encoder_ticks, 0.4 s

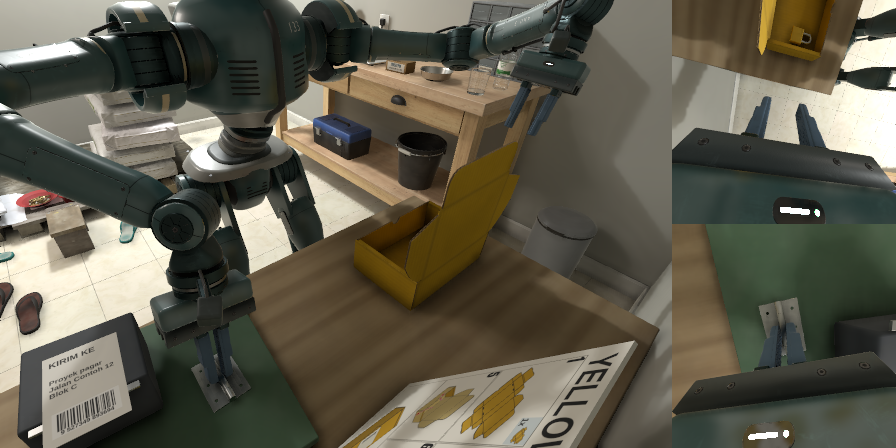R joints 101 58 -121 104 -109 61 52, 500 -331 850, 29 -12 -95, -1 -99 12, 9. L joints 86 50 -62 74 -82 108 -61, 522 308 1055, -3 -31 -95, -100 -2 4, 36. Torso joints 364. Base. Camera 797 -393 1286, -61 53 -59, 64 77 3
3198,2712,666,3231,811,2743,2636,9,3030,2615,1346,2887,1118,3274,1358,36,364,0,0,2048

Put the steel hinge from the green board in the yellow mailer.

3227,2723,681,3246,835,2777,2621,0,3030,2616,1347,2889,1119,3274,1359,36,364,0,0,2048
